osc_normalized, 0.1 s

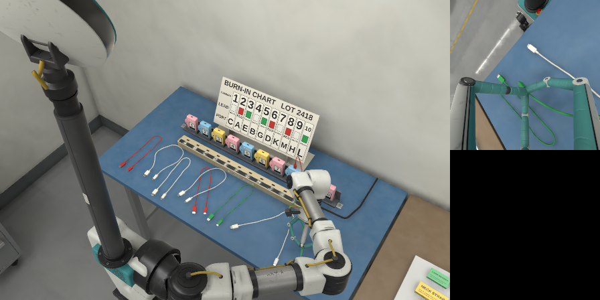R 495 -315 820, -44 -13 -89, 86 25 -45, 0, tips 0 0 165, 8 4 168, -7 4 168. Base. Camera -270 -603 2300, 51 41 -75, 59 -81 -4

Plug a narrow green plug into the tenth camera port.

[-0.029, 0.001, 0.003, 0.000, 0.000, 0.000, 1.00, 0.000, 0.000, 0.000, 0.000, 0.000, 0.000, 0.000, 0.000, 0.000, 0.029, 0.000, -0.001]
